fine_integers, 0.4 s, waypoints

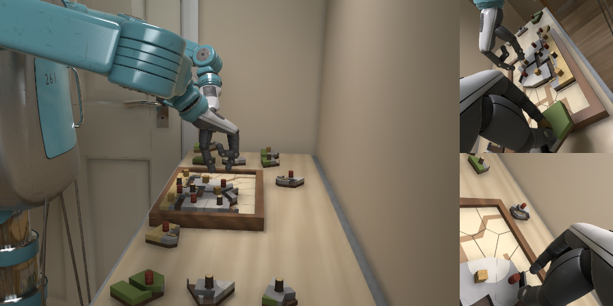R 454 48 100, 4 3 -100, 95 32 5, 11, tips 15 28 125, 15 66 126, 7 43 72. L 425 264 116, 0 0 -100, -13 99 0, 2, tips 15 -34 125, 16 -58 126, 6 -44 70. Base. Camera 421 -944 377, 5 97 -24, 100 -5 2
45443,4767,9953,18189,25429,723,1123,1480,2826,12462,1503,6567,12590,658,4332,7180,42473,26439,11579,-2097,31338,68,155,1529,-3446,12460,1634,-5823,12603,617,-4379,6975,0,0,0

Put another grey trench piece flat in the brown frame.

41392,-2716,9957,14460,27770,472,1148,1492,2775,12462,1477,6524,12586,660,4321,7424,43880,23903,11501,-10385,29613,46,0,1581,-3748,12382,1674,-5500,12510,613,-4372,6955,0,-5,0
